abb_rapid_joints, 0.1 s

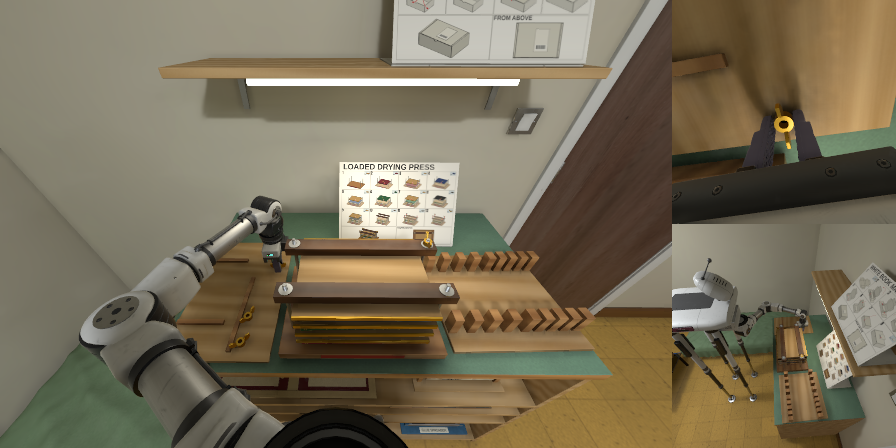R joints -64 87 93 88 -87 -87 62, 771 189 24, -1 0 -100, 100 6 -1, 23. Torso joints 672. Base. Head 0 39. Camera 256 0 615, 78 0 -63, 0 -100 0
MoveAbsJ [-63.6,86.5,93.0,88.0,-86.6,-87.3,62.1], vmax, fine, tool0;
g_MoveTo 22.5;
Set_torso [672.1];
Set_base [0.0,0.0,0.0];
Set_head [0.0,39.0];

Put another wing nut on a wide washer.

g_MoveTo 0.0;
